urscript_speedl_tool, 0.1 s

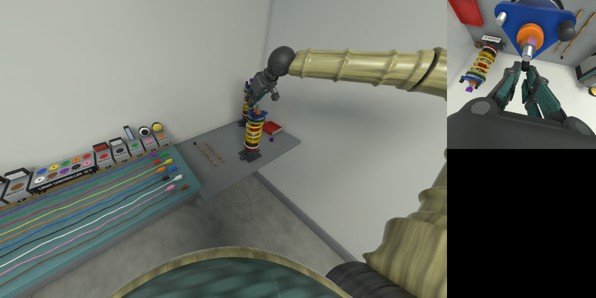R 129 300 681, -27 80 54, -89 1 -45, 14. Base. Camera 1343, 0 67 74, 100 0 0

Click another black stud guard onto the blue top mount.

speedl(in_tool([0.024, 0.005, 0.027, 0.00, 0.00, 0.00]), a=5)
rq_move(255)
set_base([0.000, 0.000, 0.00])
